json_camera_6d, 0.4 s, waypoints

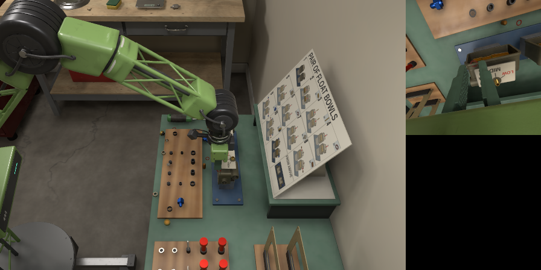R 46 98 1037, -1 67 74, -1 -74 67, 20. Base. Camera 1866, 1 -67 -75
{"arm": {"position": [0.046, 0.098, 1.037], "rotation": [-1.000, -0.001, -0.009, -0.006, -0.743, 0.669], "gripper": 0.020}, "base": [0.000, 0.000, 0.000]}

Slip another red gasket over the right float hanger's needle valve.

{"arm": {"position": [0.045, 0.118, 1.058], "rotation": [-1.000, -0.001, -0.009, -0.005, -0.744, 0.669], "gripper": 0.020}, "base": [0.000, 0.000, 0.000]}
